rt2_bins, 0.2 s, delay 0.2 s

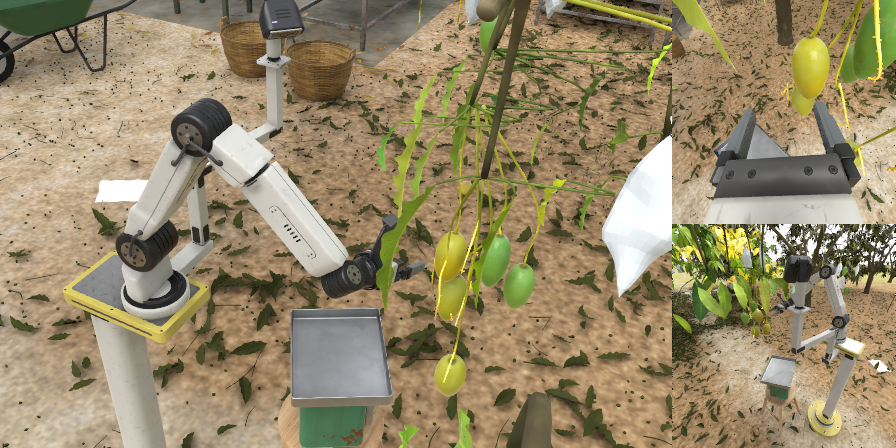R 560 205 830, 25 92 -31, 97 -25 5, 68. Camera 862 -744 1618, -35 73 -59, 89 45 3

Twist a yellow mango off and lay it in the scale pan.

0 147 147 122 128 128 128 0
